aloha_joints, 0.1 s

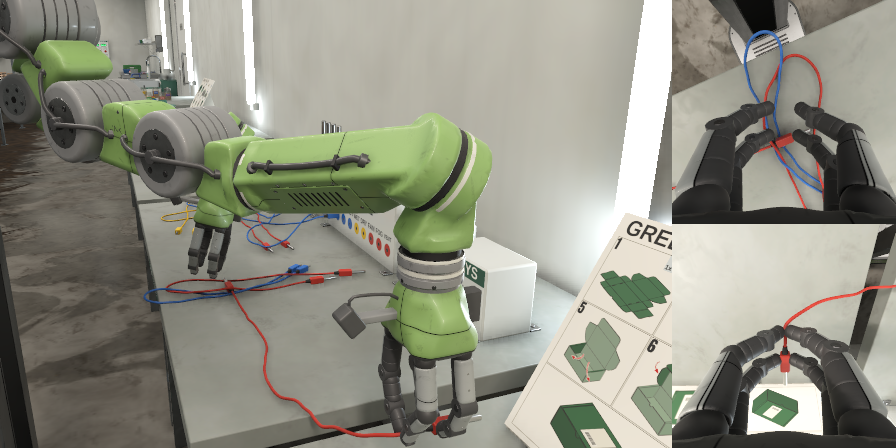R joints 55 39 31 29 137 123 -8, 413 -680 105, 0 0 -100, 0 100 0, 0, tips 18 -6 147, 18 9 148, -18 12 146, -18 -10 146. L joints -44 -33 87 46 62 -145 -11, 301 -39 55, -20 9 -98, 40 92 0, 21, tips 18 19 147, 18 -18 147, -18 -19 147, -18 19 147. Torso joints 762. Base. Camera 161 -1106 454, 34 90 -29, 93 -36 0
[-0.760, -0.575, 1.512, 0.797, 1.083, -2.524, -0.198, 0.17, 0.018, 0.019, 0.147, 0.018, -0.018, 0.147, -0.018, -0.019, 0.147, -0.018, 0.019, 0.147, 0.967, 0.684, 0.539, 0.512, 2.393, 2.152, -0.144, 0.00, 0.018, -0.006, 0.147, 0.018, 0.009, 0.148, -0.018, 0.012, 0.146, -0.018, -0.010, 0.146, 0.762, 0.000, 0.000, 0.000]

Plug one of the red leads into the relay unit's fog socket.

[-0.760, -0.518, 1.535, 0.677, 1.087, -2.415, 0.065, 0.17, 0.018, 0.019, 0.147, 0.018, -0.019, 0.147, -0.018, -0.019, 0.147, -0.018, 0.019, 0.147, 0.967, 0.682, 0.541, 0.513, 2.393, 2.154, -0.146, 0.00, 0.018, 0.016, 0.134, 0.018, -0.025, 0.127, -0.018, -0.017, 0.130, -0.018, 0.017, 0.131, 0.762, 0.000, 0.000, 0.000]
